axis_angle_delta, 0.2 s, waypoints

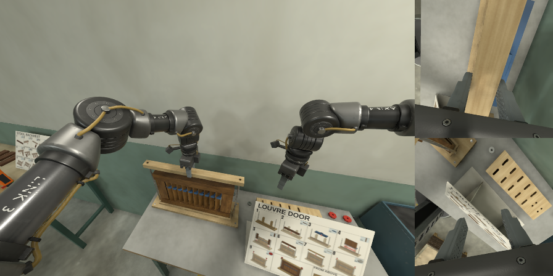R 460 -350 383, 0 0 -100, 61 -79 0, 52. L 596 20 336, 0 1 -100, 94 -33 0, 36. Base. Camera 138 -9 835, 82 -9 -56, -11 -99 0

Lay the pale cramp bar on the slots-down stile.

right position: 0.0 0.0 0.0
left position: 0.0 0.0 -1.6; rotation: -0.61 -0.79 -0.02 0.1; gripper: 2.6
base: 0.0 0.0 0.0
